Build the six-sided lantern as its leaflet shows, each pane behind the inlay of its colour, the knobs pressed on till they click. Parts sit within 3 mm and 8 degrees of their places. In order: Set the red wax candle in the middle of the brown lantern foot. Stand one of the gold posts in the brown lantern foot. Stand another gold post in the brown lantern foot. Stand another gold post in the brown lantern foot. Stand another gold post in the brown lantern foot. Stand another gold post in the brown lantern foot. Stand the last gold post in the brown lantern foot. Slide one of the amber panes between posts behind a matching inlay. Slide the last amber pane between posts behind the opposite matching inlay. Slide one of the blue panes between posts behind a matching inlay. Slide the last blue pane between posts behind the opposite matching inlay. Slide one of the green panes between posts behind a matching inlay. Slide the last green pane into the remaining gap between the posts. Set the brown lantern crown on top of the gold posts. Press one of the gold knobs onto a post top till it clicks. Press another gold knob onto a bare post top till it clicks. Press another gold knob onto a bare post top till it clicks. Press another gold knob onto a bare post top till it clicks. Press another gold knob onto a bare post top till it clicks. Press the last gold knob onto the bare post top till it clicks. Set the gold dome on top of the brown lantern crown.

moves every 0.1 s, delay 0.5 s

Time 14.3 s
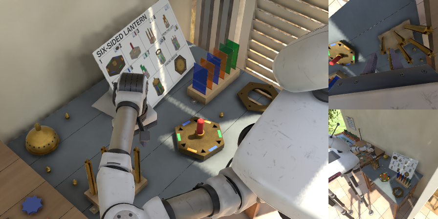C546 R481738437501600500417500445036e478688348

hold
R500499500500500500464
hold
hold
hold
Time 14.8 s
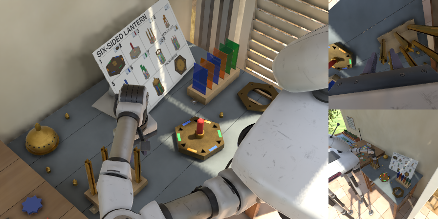C546 R481745437501600500417501445036e478691348

hold
hold
hold
hold
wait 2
R500488500
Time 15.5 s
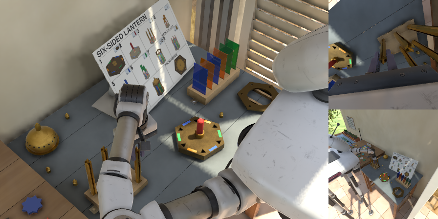C546 R481745437501600500417501445018e478691348

R502477500
R511474501500502500500
R523477503500504500500
R536481506500506500500
R546486510500507500500
R550490515500508500500
R550492520500508499500
R549494524500508499500
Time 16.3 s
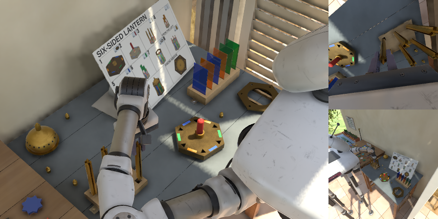C546 R484736438501600500416501446018e478686349

R547496528500508499500
R544497532500508500500e492479560
R541499535500508500500e497479564
R539501539500508499500e497494569
R536502542500508499500e498508572
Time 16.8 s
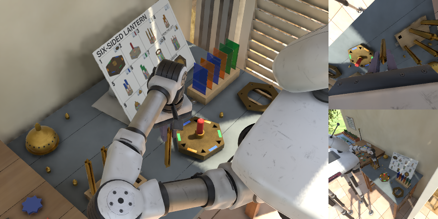C546 R508730445500600500409500458018e473678366

R531504545501508499500e505507568
R527506546501508500500
R523509547501507500500
R519512545501507500500
R512515535500506500500
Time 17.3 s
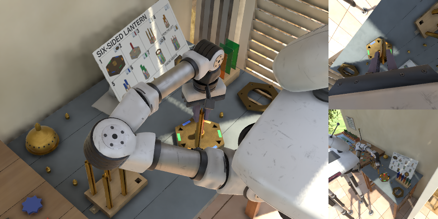C546 R532729466500600499404500474018e470672401

R506515522501504500500
R501510510501502500500
hold
R500500501
hold
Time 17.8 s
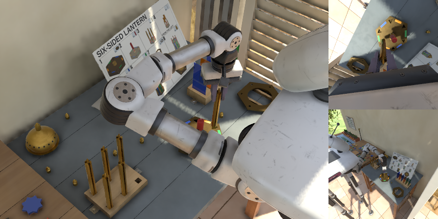C546 R542734487500600499401500486018e477674429

R500500500
R499502500
R499504500
R499507500
R500510499
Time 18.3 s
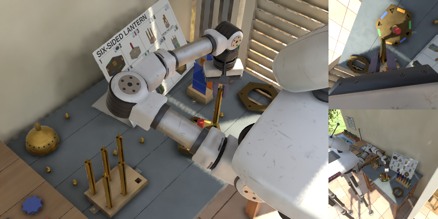C546 R543737491500600499401500488018e477676431

R500511499
R500511500
R500507500
R500503500
hold
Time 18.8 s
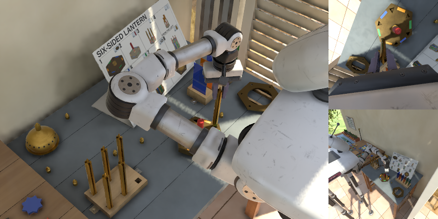C546 R543740491500600499401500488018e477677431

hold
R500501500500500500518
hold
hold
hold
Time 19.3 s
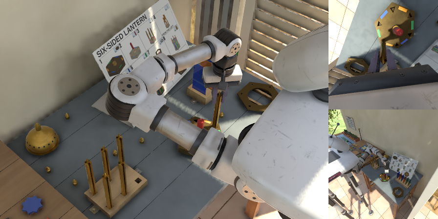C546 R543743491500600499401500488018e477679432

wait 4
R500487500
R499474500
R496466498500499500500
R491465495500497500500
R478468488500494500500
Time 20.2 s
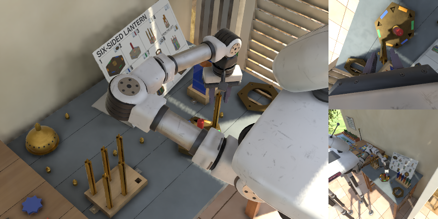C546 R543744491500600499401500488036e477679432

R465473481500493500500
R457481476500493500500
R453487474499492500500
R451492473499492500500e490503448
R451496472500492500500
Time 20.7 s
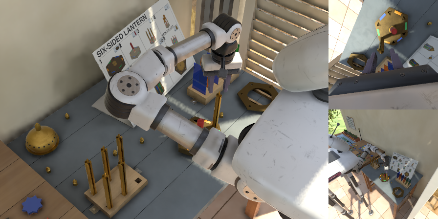C546 R538727489500600500401500484036e476672425

R451499472500492500500
R450501473499492501500
R450502474499492501500
R451504473500492500500
R451507473500492500500
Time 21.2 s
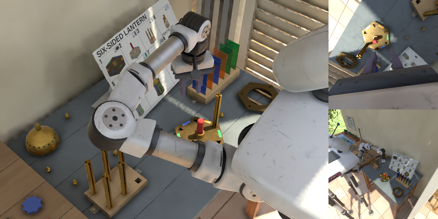C546 R514720475501600500405501470036e470673397

R452510473500492500500e506510464
R453513474500492501500
R456516476499492501500
R467519482499494500500
R480519490500496500500
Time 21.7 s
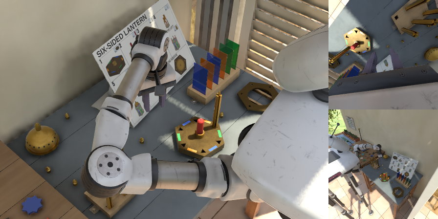C546 R487722460501600500410501456036e470681374

R491511496
R498503498500499501500
hold
R500500500
R500502501
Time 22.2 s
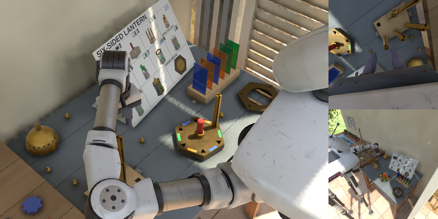C546 R467732449501600500416501445036e472687361

R500509501
R500518500
R500525500
R500526500
R500521500
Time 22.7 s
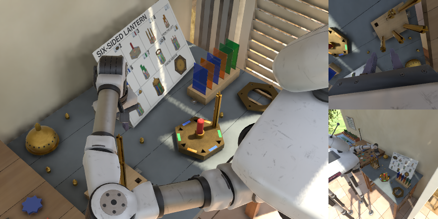C546 R467732449500600500417500445036e472688361

R500515500
R500508500
hold
hold
R500499500500500500464
